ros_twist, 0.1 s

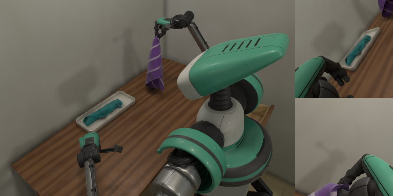R 565 -405 1186, 44 -8 -90, 88 -18 44, 0, tips 13 34 125, 21 47 124, 7 49 125, -10 43 56, -22 42 51. L 470 220 936, 27 -22 -94, -71 61 -35, 25, tips 15 -27 124, 24 -67 125, 7 -67 125, -10 -41 65, -22 -39 60. Base. Camera -98 603 1708, 47 -63 -62, -82 -57 -4

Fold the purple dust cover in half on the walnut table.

right_twist: {linear: {x: -0.014, y: 0.126, z: 0.091}, angular: {x: -0.01, y: -0.16, z: 0.38}}
right_gripper: {position: 0.000}
right_thumb: {thumb_x: 0.000, thumb_y: 0.000, thumb_z: 0.000}
right_index: {index_x: 0.000, index_y: 0.000, index_z: 0.000}
right_middle: {middle_x: 0.000, middle_y: 0.000, middle_z: 0.000}
right_ring: {ring_x: 0.000, ring_y: 0.000, ring_z: 0.000}
right_little: {little_x: 0.000, little_y: 0.000, little_z: 0.000}
left_twist: {linear: {x: 0.000, y: 0.000, z: 0.000}, angular: {x: 0.00, y: 0.00, z: 0.00}}
left_gripper: {position: 0.025}
left_thumb: {thumb_x: 0.000, thumb_y: 0.000, thumb_z: 0.000}
left_index: {index_x: 0.000, index_y: 0.000, index_z: 0.000}
left_middle: {middle_x: 0.000, middle_y: 0.000, middle_z: 0.000}
left_ring: {ring_x: 0.000, ring_y: 0.000, ring_z: 0.000}
left_little: {little_x: 0.000, little_y: 0.000, little_z: 0.000}
cmd_vel: {linear: {x: 0.000, y: 0.000}, angular: {z: 0.00}}
